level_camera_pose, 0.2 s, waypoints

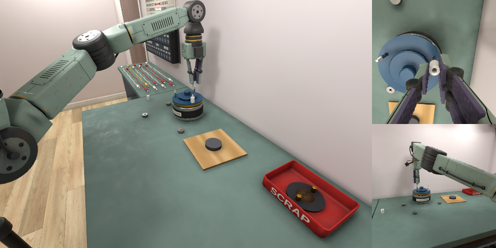R 25 254 752, 0 100 0, 89 0 46, 14. Base. Camera 403, -2 54 84, 100 4 0
R506564438500600500589500546014 B500500500

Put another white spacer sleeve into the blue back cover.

R506565438500600500589500546009
